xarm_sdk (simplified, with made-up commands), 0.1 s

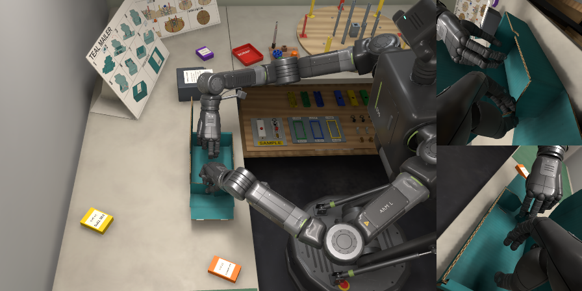R 605 -67 822, 4 0 -100, 3 100 0, 44, tips 15 17 125, 23 77 126, 6 77 126, -10 40 66, -21 39 60. L 625 79 805, 45 -6 -89, -8 99 -10, 2, tips 14 -37 124, 23 -52 125, 5 -56 125, -10 -43 55, -22 -42 51. Base. Camera 664 887 1922, -5 -66 -75, -100 5 2
right.set_servo_cartesian([604.6, -66.9, 821.6, -179.9, 2.2, 178.1])
right.set_gripper_position(392)
right.move_thumb(15.4, 17.4, 124.7)
right.move_index(23.4, 76.6, 125.6)
right.move_middle(6.5, 76.7, 125.6)
right.move_ring(-10.1, 40.1, 66.3)
right.move_little(-21.2, 38.9, 59.7)
left.set_servo_cartesian([625.3, 79.3, 805.0, -173.4, 26.1, -172.3])
left.set_gripper_position(21)
left.move_thumb(13.6, -36.6, 124.4)
left.move_index(23.3, -51.9, 125.3)
left.move_middle(5.3, -56.2, 124.8)
left.move_ring(-10.0, -43.3, 55.4)
left.move_little(-21.8, -41.6, 50.8)
base.move(0.0, 0.0, 0.0)

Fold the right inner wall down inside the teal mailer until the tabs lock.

right.set_servo_cartesian([604.8, -64.9, 785.7, -179.9, 2.7, 177.8])
right.set_gripper_position(394)
right.move_thumb(15.5, 17.1, 124.7)
right.move_index(23.4, 76.7, 125.6)
right.move_middle(6.4, 76.8, 125.6)
right.move_ring(-10.2, 40.1, 66.1)
right.move_little(-20.9, 38.9, 59.7)
left.set_servo_cartesian([625.5, 79.1, 813.7, -173.4, 26.1, -172.3])
left.set_gripper_position(147)
left.move_thumb(14.7, -29.8, 124.3)
left.move_index(24.2, -62.6, 125.3)
left.move_middle(5.3, -62.7, 124.8)
left.move_ring(-10.0, -41.9, 58.4)
left.move_little(-21.8, -40.6, 53.3)
base.move(0.2, -0.1, 0.0)
